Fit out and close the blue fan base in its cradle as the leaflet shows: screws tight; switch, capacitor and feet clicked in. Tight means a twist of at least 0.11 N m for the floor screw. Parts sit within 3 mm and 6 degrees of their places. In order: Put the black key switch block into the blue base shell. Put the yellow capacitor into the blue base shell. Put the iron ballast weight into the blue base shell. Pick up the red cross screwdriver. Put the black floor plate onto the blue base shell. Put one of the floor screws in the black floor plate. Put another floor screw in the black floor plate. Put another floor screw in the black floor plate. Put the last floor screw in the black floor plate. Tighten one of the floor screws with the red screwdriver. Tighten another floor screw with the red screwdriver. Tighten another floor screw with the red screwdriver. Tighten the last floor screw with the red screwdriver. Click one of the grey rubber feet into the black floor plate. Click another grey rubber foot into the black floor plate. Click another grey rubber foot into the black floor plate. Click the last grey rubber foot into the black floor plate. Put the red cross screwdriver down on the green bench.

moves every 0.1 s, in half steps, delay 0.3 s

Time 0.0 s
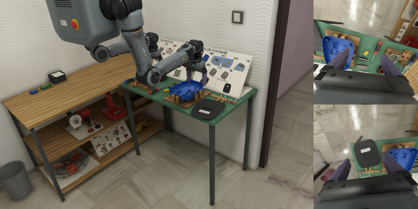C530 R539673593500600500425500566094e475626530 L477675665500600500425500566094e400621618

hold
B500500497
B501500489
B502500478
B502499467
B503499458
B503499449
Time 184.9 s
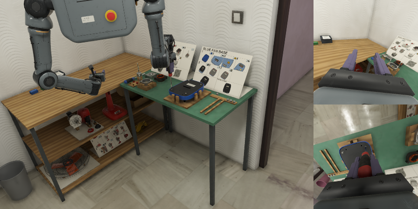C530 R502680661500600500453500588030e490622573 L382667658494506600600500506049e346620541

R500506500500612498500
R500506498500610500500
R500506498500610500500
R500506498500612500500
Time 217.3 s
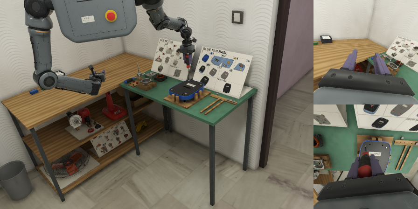C530 R535681689500600499580499440030e493587634 L382667658494506600600500506049e346620541

R498506498500502500500
hold
hold
R498496498
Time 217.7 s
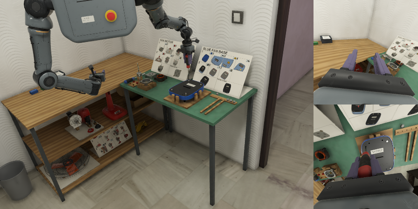C530 R536681689500600500566500424030e493585635 L382667658494506600600500506049e346620541

R498490498500496500500
R498490500500476500500
R502496502500452500500e499514490
R502500500500424500500
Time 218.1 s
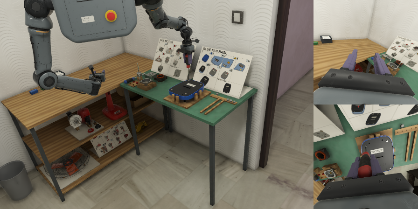C530 R535680689500600500566500425030e492586635 L382667657494506600600500506049e346621541

R500502498500402500500
R500500502500392500500
R500500500500390500500
R500500500500390500500
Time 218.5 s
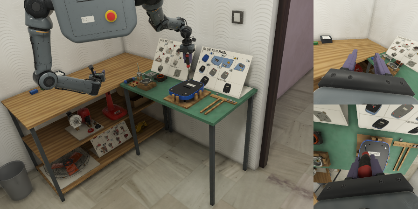C530 R536679689500600499592500461030e492588633 L382667657494506600600500506049e346621541

R500500500500390500500
R500500500500390500500
R500500500500390502500
R500500500500390502500e509532467
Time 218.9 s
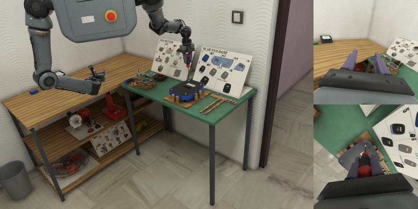C530 R535679689501600499591499542030e492592630 L382667657494506600600500506049e346621541

R502500500502390500500
R500500500502390500500
R500500500500392500500
R500500500500392500500
